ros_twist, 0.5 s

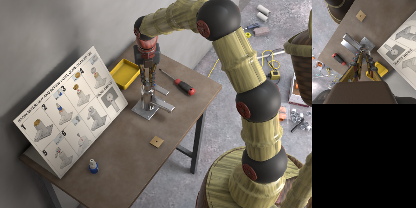R 487 -349 179, 0 0 -100, 91 40 0, 14. Base. Camera 171 661 1493, 16 -56 -81, -96 -27 0

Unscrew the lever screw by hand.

twist: {linear: {x: 0.012, y: -0.002, z: 0.001}, angular: {x: 0.01, y: -0.01, z: -1.92}}
gripper: {position: 0.014}
cmd_vel: {linear: {x: 0.000, y: 0.000}, angular: {z: 0.000}}
